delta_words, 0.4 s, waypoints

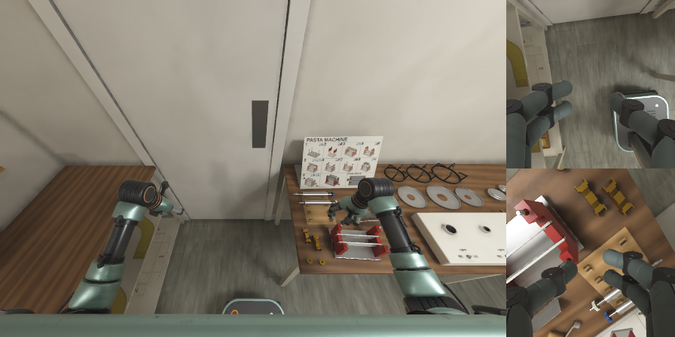R 353 676 310, -10 99 3, -80 -10 58, 25, tips 0 -22 145, 12 20 146, -12 21 146. L -330 646 328, 0 97 24, 99 4 -16, 36, tips 0 27 146, 12 -26 147, -12 -26 147. Base. Head 0 49. Camera 844, 0 76 65, 100 0 0

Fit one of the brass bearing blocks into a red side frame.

R left 57 down 62 away 9 tipnear 11 ccw 28 tipleft 1 close 1t500499500i500500500m500499500 L left 1 open 1t500500500i500499500m500499500 B500500500 E500500
